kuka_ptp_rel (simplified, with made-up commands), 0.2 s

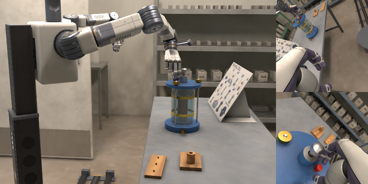R joints 111 18 -124 73 103 -110 156, 578 -229 260, -5 -6 -100, -39 -92 7, 30, tips 15 22 124, 24 67 125, 6 68 126, -10 40 66, -21 39 59. L joints 110 53 -114 45 140 -102 -101, 566 457 331, 0 0 -100, 11 99 0, 39, tips 15 -20 125, 23 -73 125, 7 -74 125, -10 -40 66, -21 -39 59. Torso joints 735. Base. Camera -369 -1624 577, 46 86 -23, 88 -47 0

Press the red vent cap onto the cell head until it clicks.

R: PTP_REL {A1 1.26, A2 2.82, A3 0.48, A4 2.87, A5 -0.38, A6 1.19, A7 0.41}
R: GRIP(26.4)
R: SET_thumb({thumb_x 0.2, thumb_y 3.5, thumb_z -0.1})
L: PTP_REL {A1 -0.30, A2 -0.36, A3 0.01, A4 -0.74, A5 0.10, A6 -0.20, A7 -0.31}
L: GRIP(38.7)
